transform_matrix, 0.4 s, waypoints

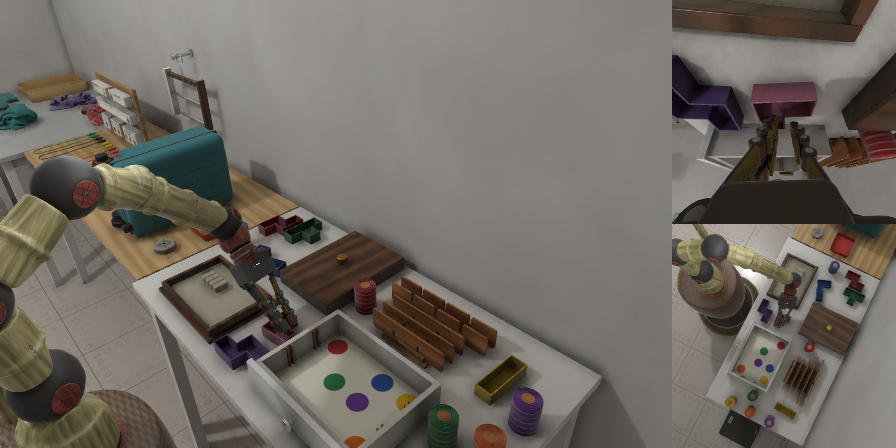R 517 -86 52, 0 -67 -74, 100 1 0, 20. Base. Camera -39 -839 880, 60 60 -52, 68 -73 -6
matrix: -0.011 1.000 0.005 0.517 0.743 0.011 -0.669 -0.086 -0.669 -0.003 -0.743 0.052; gripper: 0.020
base: 0.000 0.000 0.000

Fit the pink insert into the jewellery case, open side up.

matrix: -0.004 1.000 0.013 0.517 0.740 0.012 -0.673 -0.088 -0.673 0.007 -0.740 0.042
